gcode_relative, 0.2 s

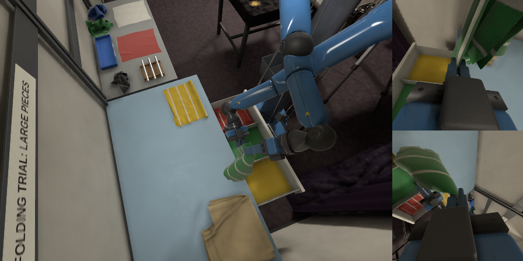R 662 96 1185, 40 -55 -73, 69 -35 64, 6. L 603 80 976, 45 80 -39, 87 -49 0, 10. Base. Camera 923 110 1826, -28 -30 -91, -67 74 -4

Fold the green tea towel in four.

T1 G91 G1 X0.0 Y0.0 Z0.0 A0.0 B0.0 C0.0 S0.0
T2 G91 G1 X0.0 Y0.0 Z0.0 A0.0 B0.0 C0.0 S5.9
